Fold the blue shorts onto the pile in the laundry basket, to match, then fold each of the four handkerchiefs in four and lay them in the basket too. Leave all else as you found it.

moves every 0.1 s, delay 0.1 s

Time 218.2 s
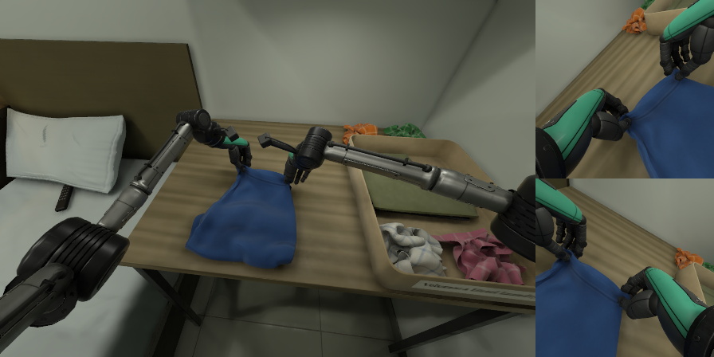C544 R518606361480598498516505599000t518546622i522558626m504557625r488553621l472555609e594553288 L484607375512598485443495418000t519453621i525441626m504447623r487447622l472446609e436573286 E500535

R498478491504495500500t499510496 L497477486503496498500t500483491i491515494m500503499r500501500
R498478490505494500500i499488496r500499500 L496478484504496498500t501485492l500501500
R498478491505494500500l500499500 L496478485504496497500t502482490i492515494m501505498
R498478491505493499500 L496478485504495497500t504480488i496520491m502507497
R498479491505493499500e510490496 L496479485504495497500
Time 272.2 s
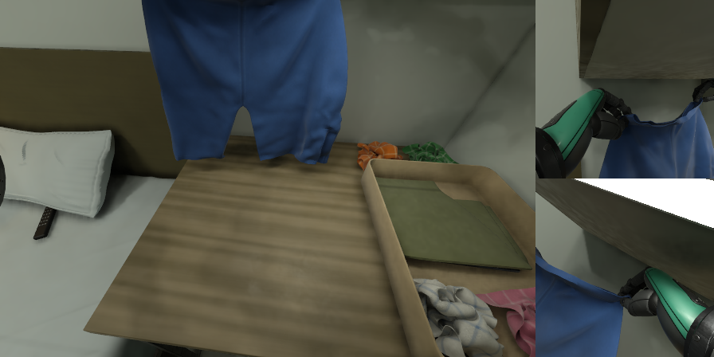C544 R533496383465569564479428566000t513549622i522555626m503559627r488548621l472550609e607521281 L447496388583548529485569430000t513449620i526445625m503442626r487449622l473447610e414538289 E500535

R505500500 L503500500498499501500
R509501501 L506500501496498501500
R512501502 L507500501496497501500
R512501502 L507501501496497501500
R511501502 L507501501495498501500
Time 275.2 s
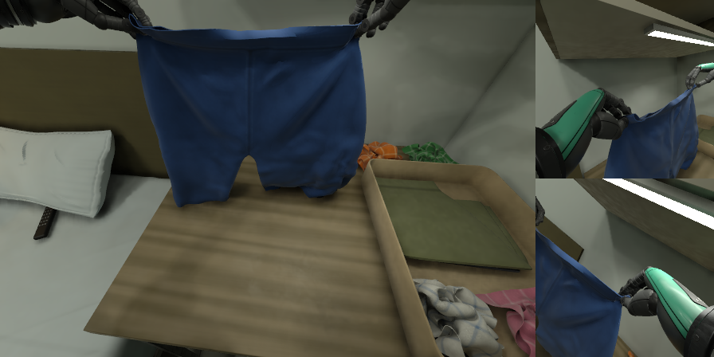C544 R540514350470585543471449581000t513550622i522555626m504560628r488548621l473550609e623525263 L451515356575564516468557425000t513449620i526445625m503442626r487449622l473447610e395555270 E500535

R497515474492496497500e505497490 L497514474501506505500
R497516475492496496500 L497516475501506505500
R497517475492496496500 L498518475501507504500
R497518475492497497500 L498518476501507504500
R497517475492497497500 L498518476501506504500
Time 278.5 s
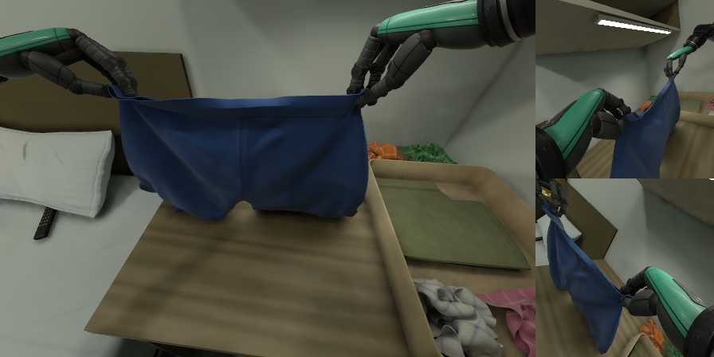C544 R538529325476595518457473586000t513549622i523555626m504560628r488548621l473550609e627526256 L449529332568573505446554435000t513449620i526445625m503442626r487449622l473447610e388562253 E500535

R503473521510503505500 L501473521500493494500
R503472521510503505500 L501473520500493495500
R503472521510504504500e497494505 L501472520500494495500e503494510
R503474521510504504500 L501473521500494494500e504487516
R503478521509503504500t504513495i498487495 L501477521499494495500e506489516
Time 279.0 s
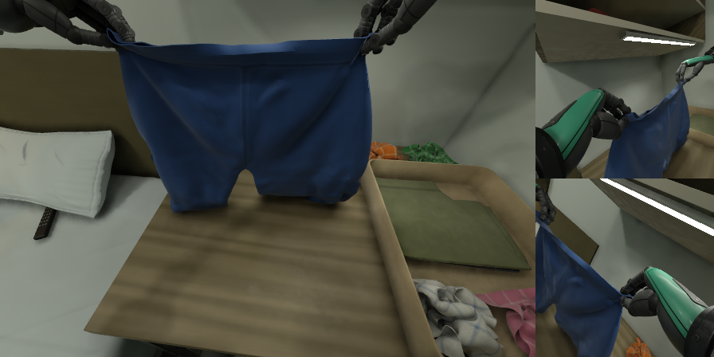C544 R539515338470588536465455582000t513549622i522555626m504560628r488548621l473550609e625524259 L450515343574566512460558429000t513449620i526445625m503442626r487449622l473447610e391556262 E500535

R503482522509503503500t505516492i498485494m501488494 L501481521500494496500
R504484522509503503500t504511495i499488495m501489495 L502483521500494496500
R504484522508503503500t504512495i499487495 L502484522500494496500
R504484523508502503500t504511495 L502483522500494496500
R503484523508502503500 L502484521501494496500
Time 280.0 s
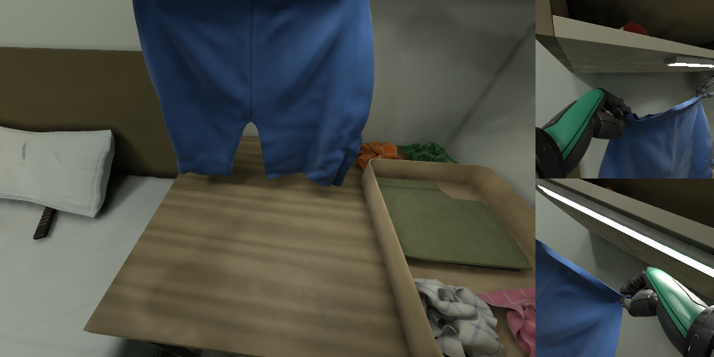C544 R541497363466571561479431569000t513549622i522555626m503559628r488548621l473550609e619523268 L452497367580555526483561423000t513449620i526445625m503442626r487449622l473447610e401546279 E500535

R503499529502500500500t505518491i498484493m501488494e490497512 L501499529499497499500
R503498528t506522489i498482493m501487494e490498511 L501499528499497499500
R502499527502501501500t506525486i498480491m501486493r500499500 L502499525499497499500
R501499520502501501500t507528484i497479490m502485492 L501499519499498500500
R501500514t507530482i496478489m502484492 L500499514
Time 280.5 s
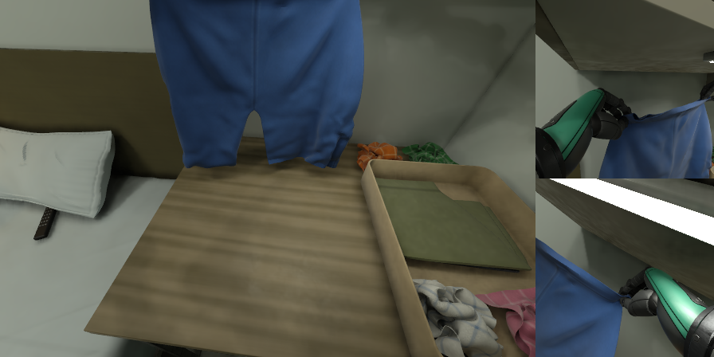C544 R542497379465569563479429567000t513549622i523554626m503559628r488548621l473550609e613523276 L453497383580554528488559420000t513449620i526445625m503442626r487449622l473447610e409540286 E500535

R501499510 L500498510
R500499509t506523488i497482492m502486493 L500499509
R501499509t505515493i498486494m502489495 L499499509
R501499509t504511495i498489495m502490495 L500499509
Rm501490495 L500499506
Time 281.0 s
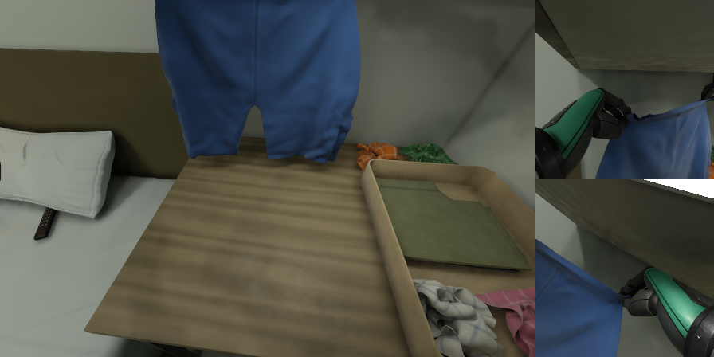C544 R543497386465569564479428566000t513549622i522554626m503559628r488547621l473550609e610523279 L453497390579554528488559420000t513449620i526445625m503442626r487449622l473447610e414536290 E500535

R501499501 L500500502
R500499499 L499500499
R500500499 L499500498
hold
hold
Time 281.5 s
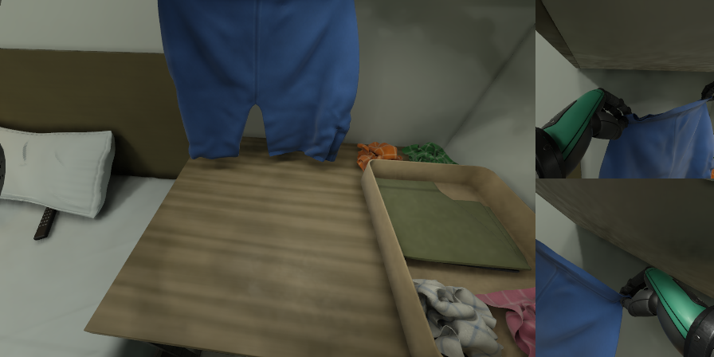C544 R542497387465569564479428566000t513549622i521555626m503559628r488547621l473550609e609523280 L453498391579554528488559420000t513449620i526445625m503442626r487449622l473447610e415535291 E500535

Rt504513494i499487495m501489495
Rt504511496i499488496
hold
Rm502490495
hold
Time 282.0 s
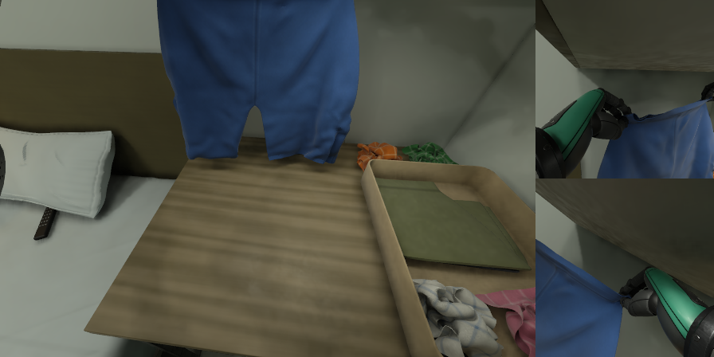C544 R543498387465569564479428566000t513549622i522555626m503559628r488547621l473550609e609523280 L453498391579554528488559420000t513449620i526445625m503442626r487449622l473447610e415535290 E500535

hold
hold
hold
hold
hold
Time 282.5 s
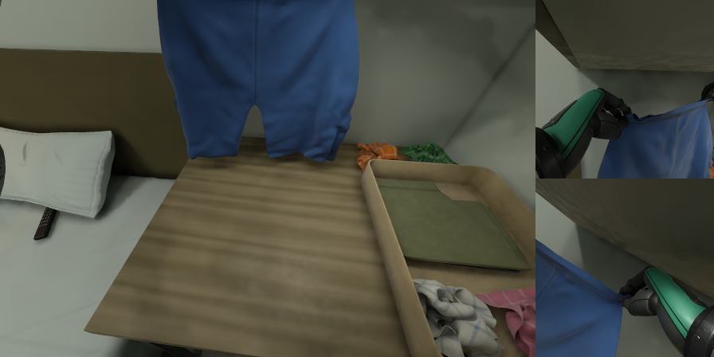C544 R543498387465569564479428566000t513549622i522555626m504559628r488547621l473550609e609523280 L453498391579554528488559420000t513449620i526445625m503442626r487449622l473447610e415535290 E500535

hold
hold
hold
hold
hold
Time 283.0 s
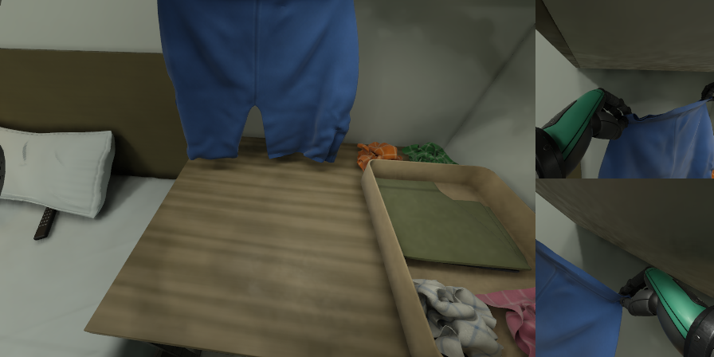C544 R543498387465569564479428566000t513549622i522555626m504559628r488547621l473550609e609523280 L453498391579554528488559420000t513449620i526445625m503442626r487449622l473447610e415535290 E500535

hold
hold
hold
hold
hold
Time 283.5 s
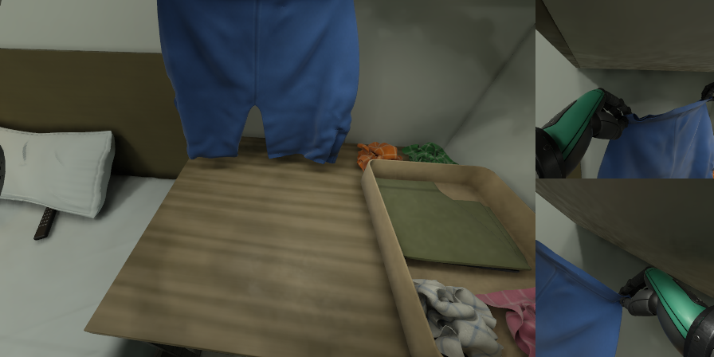C544 R543498387465569564479428566000t513549622i522555626m504559628r488547621l473550609e609523280 L453498391579554528488559420000t513449620i526445625m503442626r487449622l473447610e415535290 E500535

hold
hold
hold
hold
hold
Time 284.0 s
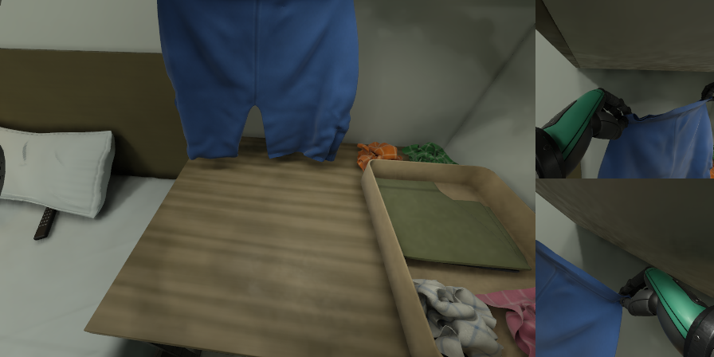C544 R543498387465569564479428566000t513549622i522555626m504559628r488547621l473550609e609523280 L453498391579554528488559420000t513449620i526445625m503442626r487449622l473447610e415535290 E500535

hold
hold
hold
hold
hold
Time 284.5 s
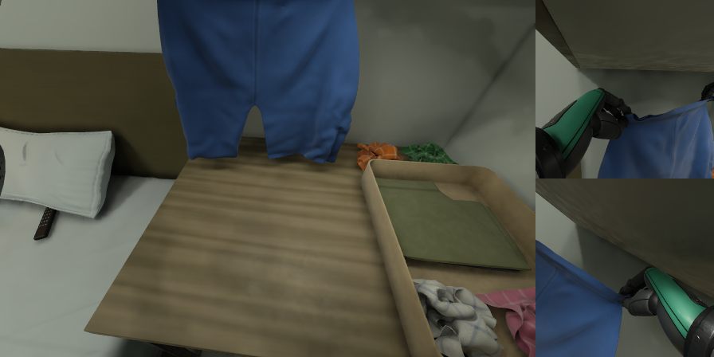C544 R543498387465569564479428566000t513549622i522555626m504559628r488547621l473550609e609523280 L453498391579554528488559420000t513449620i526445625m503442626r487449622l473447610e415535290 E500535

hold
hold
hold
hold
hold
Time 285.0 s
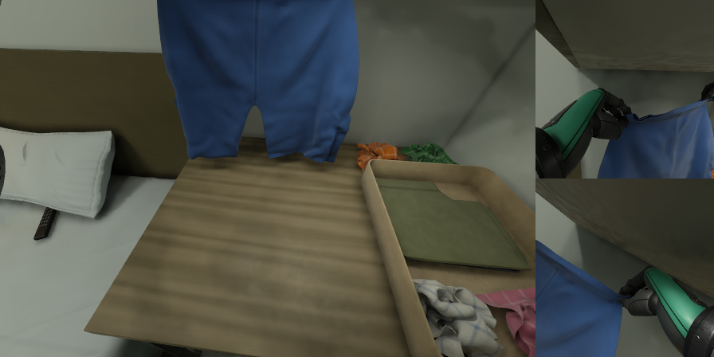C544 R543498387465569564479428566000t513549622i522555626m504559628r488547621l473550609e609523280 L453498391579554528488559420000t513449620i526445625m503442626r487449622l473447610e415535290 E500535

hold
R500500499 L500500499
R500506498 L500506499
R500513498 L499513498
R501517498 L499517498
R501518497 L499517497
R500515489499499499500 L499515490
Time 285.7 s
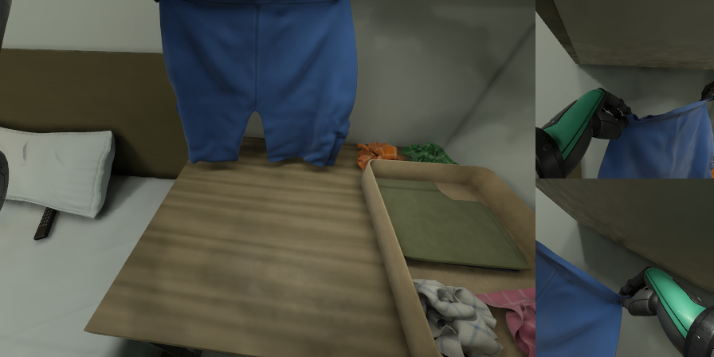C544 R543502387465569564480428566000t513549622i522555626m504559628r488547621l473550609e611525279 L453503391579554528488559420000t513449620i526445625m503442626r487449622l473447610e414539289 E500535

R500513481498500499500t504515493i497486494m501489494 L499513482
R499510476498500499500t505519491i497484493m501488494e514501485 L499512477
R499512475497500499500t505522488i497482492m501487493 L499512475500501500500e481519482
R499516469495500499500t506525486i498480491m501485493 L498516470500503501500e479518479
R498520464492499498500t508528484i500478490m502484492 L498520466501506503500e479519476
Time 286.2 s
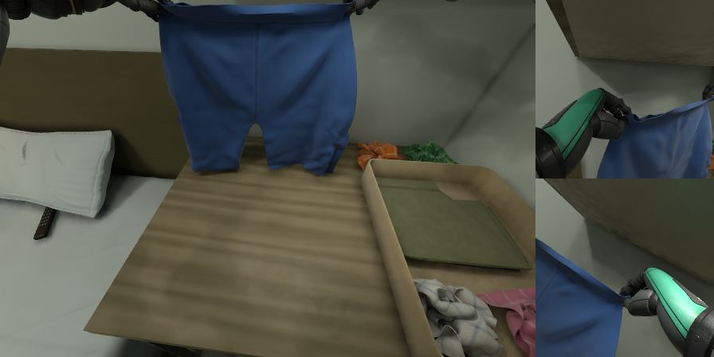C544 R542510378466571562479430568000t512549622i519555626m503559628r488547621l473550609e617527273 L453510382579554528488559420000t513449620i526445625m503442626r487449622l473447610e407550283 E500535

R498521467492499497500t509529483i501477489 L497521468501507504500
R497520473493498497500 L498520474500506505500
R498520477493498498500 L498520478500506505500
R498521478493498498500 L498520479501506505500
R498520479493498498500 L498520478501506504500
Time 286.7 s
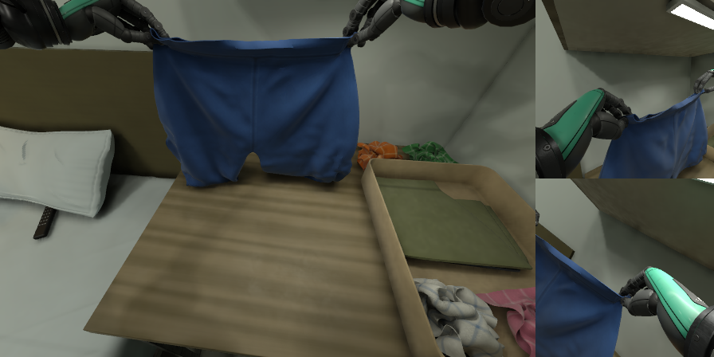C544 R541521362468579552475440576000t512550622i522554626m504560628r488547621l473550609e623529264 L452521367577560521476558422000t513449620i526445625m503442626r487449622l473447610e398557272 E500535

R498519478493498498500 L498520478500506504500
R498520478493498497500 L498520478500506505500
R497520478493497497500 L498520479501506505500
R498520478493498498500 L498520479501506505500
R498520478493498498500 L498521478501506505500
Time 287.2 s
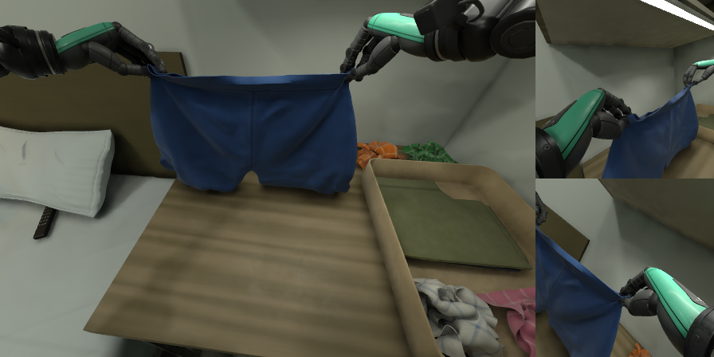C544 R540532350470586541469450581000t512550622i522554626m504560628r488547621l473550609e626530259 L451532356574566515464557426000t513449620i526445625m503442626r487449622l473447610e394562263 E500535

R498520477493497497500 L498520477501506505500
R497522476493497497500 L498522477501506505500
R497522476493497497500 L498523477501506505500
R497522477493497497500t507526485i498480490m501484492 L498523476501506505500
R498522477493497497500t507527484i498479490 L498522476501506505500e493502478
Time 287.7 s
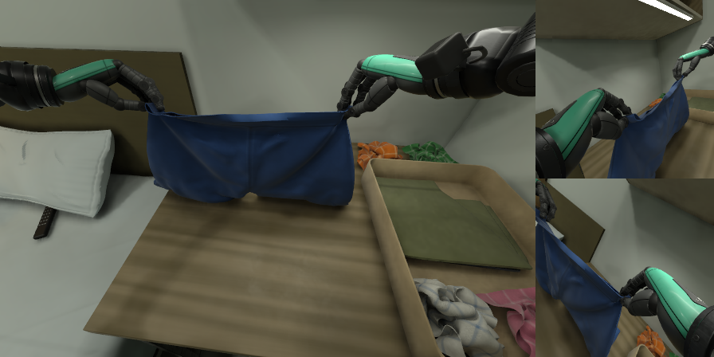C544 R539544338472592529464462585000t512550622i522554626m504560628r488547621l473550609e628532253 L450544344569572510452555432000t513449620i526445625m503442626r487449622l473447610e390566253 E500535

R497523476492497497500t507526485 L498522476501506505500
R497523475493497496500t507527484 L498522476502506505500
R497523476493497496500t508529483i499478490m502483492 L498523476501506505500
R497523477493497497500 L498523477501506505500
R497521478493497497500 L498521478501506505500
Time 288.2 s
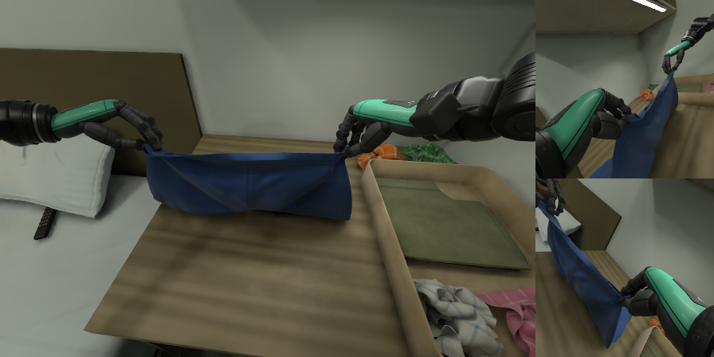C544 R538557325477596516457475587000t512550622i521554626m503560628r488547621l473550609e630533249 L449557331563578505441552439000t513449620i526445625m503442626r487449622l473447610e388569242 E500535

R499513486t507526485i499479490m502484492 L499513486
R500504495t507527484 L499504495
R500500499499500500500t508529483i498478489m502483492 Lm502512494
Rt506522488i499481492m501485493
Rt505518491i498484493m501487494
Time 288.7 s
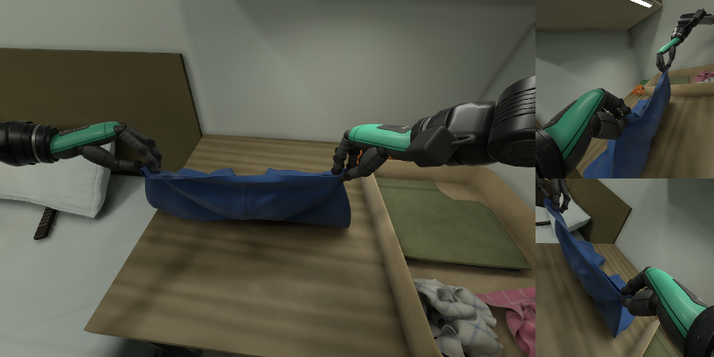C544 R537563318479597509454482587000t512550622i521554626m504560628r488547621l473550609e631533247 L449563325560580503436550442000t513449620i526445625m503442626r487449622l473447610e388570237 E500535

Rt504510496i498489496m500489495
Rm502489495
hold
hold
Ri499488495
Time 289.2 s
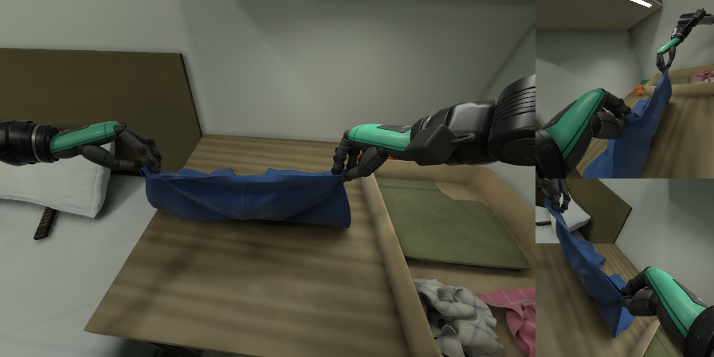C544 R537563318479597509455482587000t511549622i521555626m503561628r488547621l473550609e631533247 L449563325560580503435550442000t514449620i526445625m504442626r487449622l473447610e388570237 E500535

hold
hold
hold
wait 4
R500499501
R500499502 L500499502 B498500500
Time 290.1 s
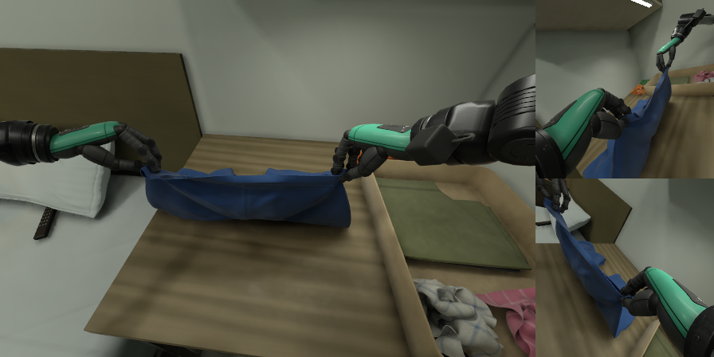C544 R537563318479597509455482587000t512549622i521555626m503561628r488547621l473550609e631533247 L449563325560580503435550442000t514449620i526445625m504442626r487449622l473447610e388570237 E500535

R501500503 L500499503 B497500500
R501499504 L500499504 B496500500
R500499505 L499499505 B494500500
R500500507 L499500507 B492500500
R500500507 L500499507 B492500500
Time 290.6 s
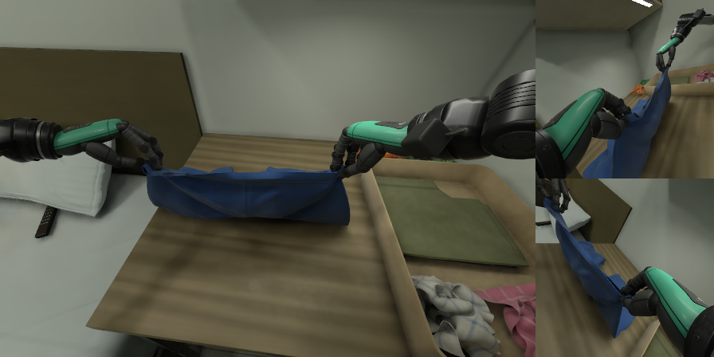C544 R537563321479597509454482587000t512549622i521555626m503561628r488547621l473550609e630534249 L449564327560580502435550442000t514449620i526445625m504442626r487449622l473447610e388570239 E500535

R500499508 L500499508 B491500500
R501499511e498497506 L500500511 B490500500
R501499511 L500499511 B488500500
R500499512t505513495i499487495m501488495 L499498512 B487500500
R500500512t505511495i499488495 L499499512 B487500500
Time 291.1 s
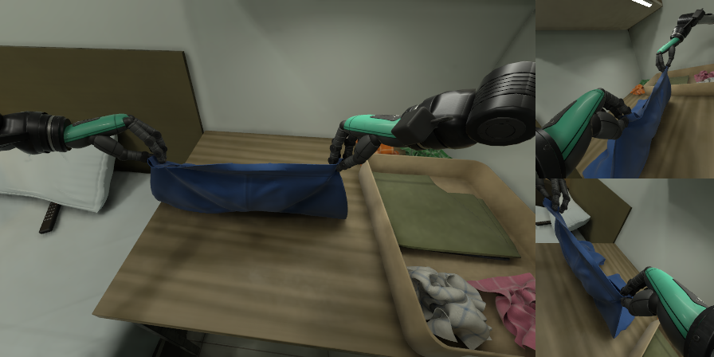C544 R537563326479597509454483587000t512549622i521555626m503561628r488547621l473550609e629533252 L449564333560580502435550442000t514449620i526445625m504442626r487449622l473447610e389570244 E500535

R501499513t505513494i499487495 L500499513 B486500500
R501499515t505511495i498488495 L500500515 B485500500
R500499515 L500500515 B484500500
R500499515t505513494i498487495 L500499515 B484500500
R501500515t506517493i499485494m502487494 L499499516 B483500500
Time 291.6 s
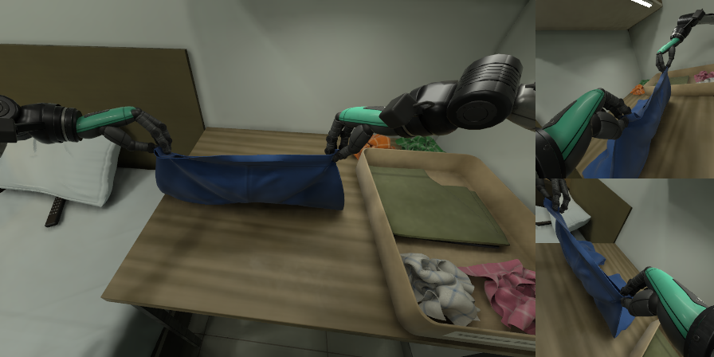C544 R537563334479597509454483587000t511549622i521554626m503560628r488547621l473550609e627534258 L449564341560580502435550442000t514448620i526445625m504442626r487449622l473447610e392570252 E500535

R501499516t506520490i498483493m502486493 L499499516 B483500500
R500499517t506517493i498485494m501487494 L500499516 B483500500
R500499517t506520490i498483493m501486493 L500499517 B483500500
R501500517t507523488i500481492m501484493 L500500517 B483500500
R501499516t506522489i498482492m501485493 L500499517 B483500500
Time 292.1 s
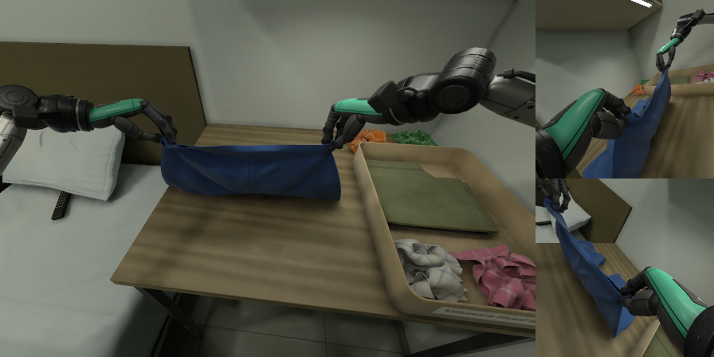C544 R537563343479597509454483587000t512549622i523554626m504561628r488547621l473550609e624535264 L448564350560580502435550442000t514448620i526445625m504442626r487449622l473447610e396569260 E500535

R500499516t506523488i498481492 L500499516 B483500500
R501499516t508526485i498479490m503484492l500499500 L500499516 B483500500
R501499516t507529482i494481490m503483491e494497509 L499500516 B483500500
R501499516i499478490 L499499516 B483500500
R500500515t508528483i497479490 L499499515 B484500501
